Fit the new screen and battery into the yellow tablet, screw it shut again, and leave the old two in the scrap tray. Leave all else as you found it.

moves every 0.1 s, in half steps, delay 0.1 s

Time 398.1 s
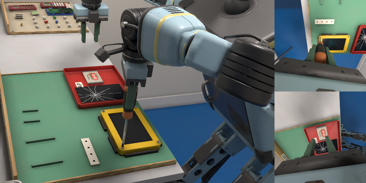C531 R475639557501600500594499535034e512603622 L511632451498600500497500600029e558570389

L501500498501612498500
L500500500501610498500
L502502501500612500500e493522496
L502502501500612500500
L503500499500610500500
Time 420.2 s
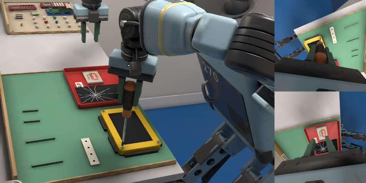C531 R475639557501600500594499535034e512602622 L511631451499600499402500521029e560560393

L500508500
L500514500500510500500
L502512501500550500500
L502504501500594500500e493524487
L500502500502616501500
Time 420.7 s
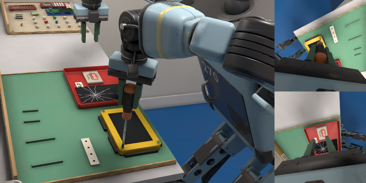C531 R475639557501600500594499535034e512602622 L511633451499600499407500536029e559563392

L500502500502620501500e494528485
L502502501500620500500
L502502501500620500500
L502502501501622498500e491530491
L503502499501620498500
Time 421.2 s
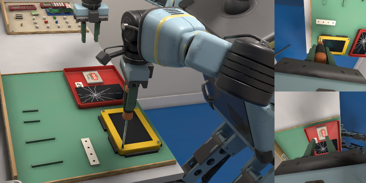C531 R475639557501600500594499535034e512602622 L512633451498600500489500599029e558571388

L503502499501620498500e493528492
L503502499501620498500
L503502499498620499500e493522496
L503502499498620499500
L503502499499620497500e492522498
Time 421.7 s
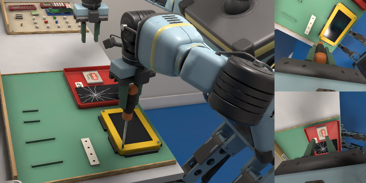C531 R475639557501600500594499535034e512602622 L512633451498600502585500553029e556578386

L503502499499620497500
L503502499498620499500e493516501
L502502496498620499500
L502502496498620499500
L501502498498620499500e491516504
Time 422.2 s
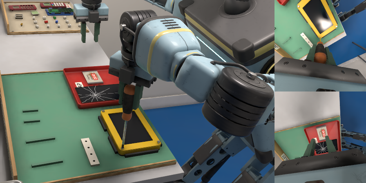C531 R475639557501600500594499535034e512602622 L512633451500600502590501456029e554583386

L501502498498620499500
L499502497498620499500
L499502497498620499500e494512503
L498500499500610500500
L500494500500570500500
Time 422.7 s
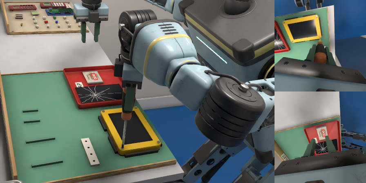C531 R475639557501600500594499535034e512602622 L512633451501600500487500401029e552588386

L500486500498518499500
L500488500498454499500
L500494500500406500500e504484500
L500498500500384500500
L502500501500382500500e508480498
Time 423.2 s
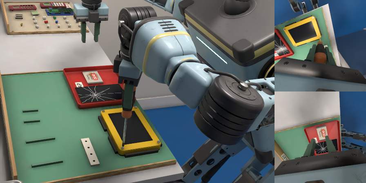C531 R475639557501600500594499535034e512602622 L512631451501600500493500400029e552587386

L502502501498382499500
L500498500498380499500e510474499
L500498500498378499500
L500498500500378500500
L499500502500382500500e510478499
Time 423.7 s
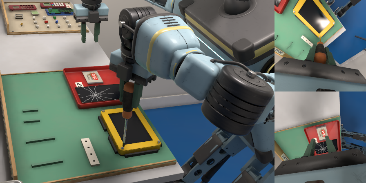C531 R475639557501600500594499535034e512602622 L512631451501600501587499450029e554582386

L500500500498380499500
L500498500498380499500e507476504
L499500502500380500500e509472505
L499500502500380500500
L500498500500382500500
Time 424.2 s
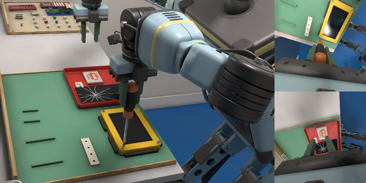C531 R475639557501600500594499535034e512602622 L512631451499600501583500556029e557575387

L498498499498380499500e507472508
L498498499500380500500
L500500500500380500500e510468510
L500500500501378498500
L498498499501380498500e508468515
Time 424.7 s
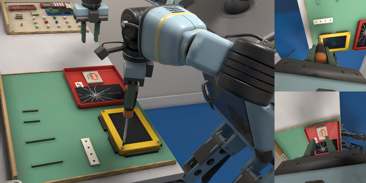C531 R475639557501600500594499535034e512602622 L512631451498600500497500600029e558568389

L498498499498380499500
L500498500498378499500
L500500500500388500500e509470516
L499500497500430500500
L501500498500476500500
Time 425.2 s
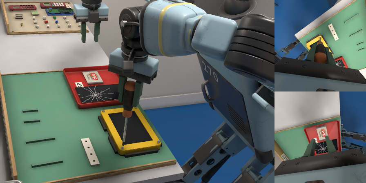C531 R475639557501600500594499535034e512602622 L511631451499600499405500531029e560560393

L500500500
hold
L500500500
L500508500
L500514500500508500500e489524492
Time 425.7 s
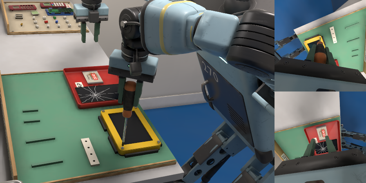C531 R475639557501600500594499535034e512602622 L511631451499600499402500521029e561559394

L500512500500544500500e487538482
L500504500500586500500e490538481
L500502500500606500500
L500502500500610500500e494528485
L502502501500610500500
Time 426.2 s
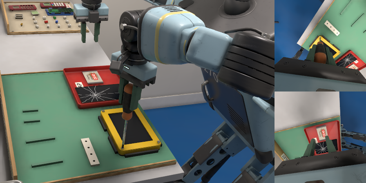C531 R475639557501600500594499535034e512602622 L511633451499600499434500575029e558567390

L502502501500610500500e494524490
L503502499500608500500
L503502499501610498500e495522493
L501502498501610498500
L503502499500610500500
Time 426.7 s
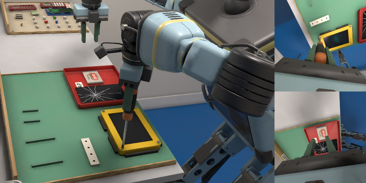C531 R475639557501600500594499535034e512602622 L511633451498600501529500596029e557574387

L503502499500610500500e492522498
L503502499498608499500
L503502499498610499500
L503502499498610499500e494518499
L501502498499610497500
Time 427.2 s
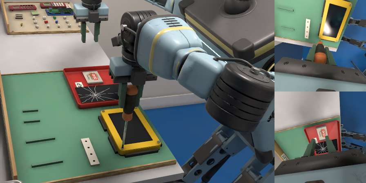C531 R475639557501600500594499535034e513602622 L512633451499600502597501525029e555580386

L501502498498604499500
L503502499498566499500
L501502498498526499500
hold
L501502498
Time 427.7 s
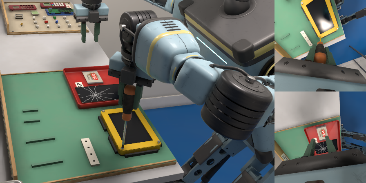C531 R475639557501600500594499535034e512602622 L512633451500600502594501467029e554584385

L501500498
L501494498e502490501
L501486498498494499500e503482504
L501486498498456499500e502482505
L502494501498414499500e504478505
L499498502498396499500
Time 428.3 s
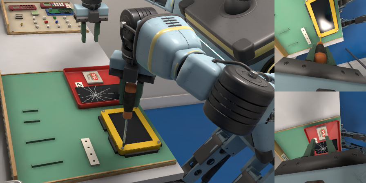C531 R475639557501600500594499535034e512602622 L512631451500600501599500489029e555582386

L499498502500392500500
L499500502500390500500e507476504
L500500500501390498500
L498498499500390500500
L498498499500390500500e506478506
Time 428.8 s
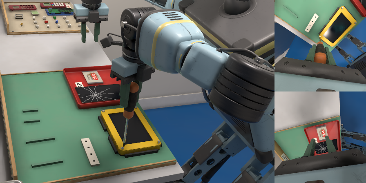C531 R475639557501600500594499535034e512602622 L512631451499600501562500579029e556576387

L499498502500392500500
L500500500498392499500e506472510
L500500500498390499500
L498498499500390500500e508472511
L498498499500392500500
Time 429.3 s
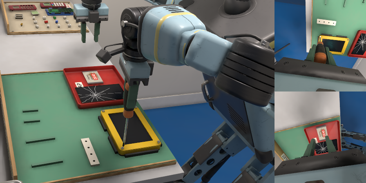C531 R475639557501600500594499535034e512602622 L512631451499600499465500594029e558569389

L499500497500390500500e507472513
L500500500500390500500
L500498500500398500500e508472514
L501500498500436500500
hold
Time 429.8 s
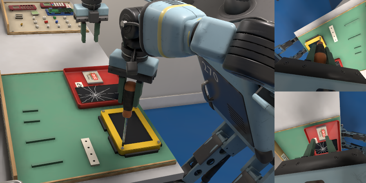C531 R475639557501600500594499535034e512602622 L511631451499600499403500525029e560562392

hold
L498498499500500500500
hold
L499498502
L496496511
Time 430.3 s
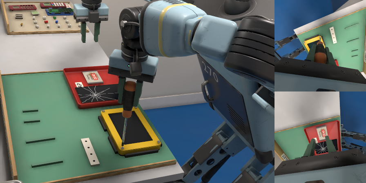C531 R475639557501600500594499535034e512602622 L511631451499600499402500521029e560561392

L494492519
L491492525
L490496522
L495500513
hold
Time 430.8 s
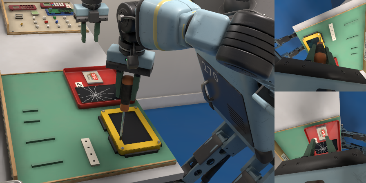C531 R475639557501600500594499535034e512602622 L510630455499600499402500521029e557561396

hold
L509504484
L514508471498500499500
L512508474
L505508487
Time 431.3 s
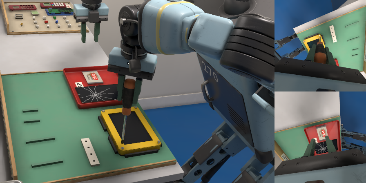C531 R475639557501600500594499535034e512602622 L511631452500600498402500521029e559561394

L502512496
L500514500498508499500e496500503
L500510500500544500500e496506500
L502504501500584500500
L503504499500604500500
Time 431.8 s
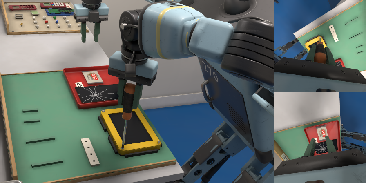C531 R475639557501600500594499535034e512602622 L512633451499600498409500542029e559562393

L503504499500612500500e496530482
L503504499500614500500
L503506499500614500500e495526488
L503506499500616500500
L503506499500616500500
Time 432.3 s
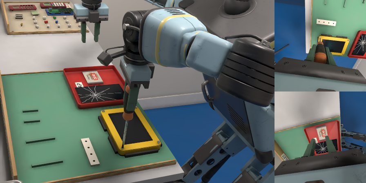C531 R475639557501600500594499535034e512602622 L512633451497600500484500599029e558569389

L501506498501618498500e494528490
L501506498499618497500
L502506501500618500500
L503506499500618500500e495526493
L501506498500618500500
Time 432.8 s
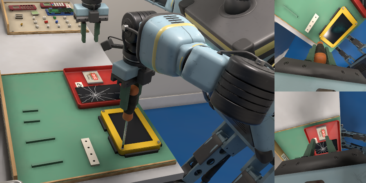C531 R475639557501600500594499535034e512602622 L512633451498600502575500566029e557577386

L500506500500620500500
L502506501500620500500e492524498
L502506501501622498500
L502506501501624498500e490522501
L502506501501616498500
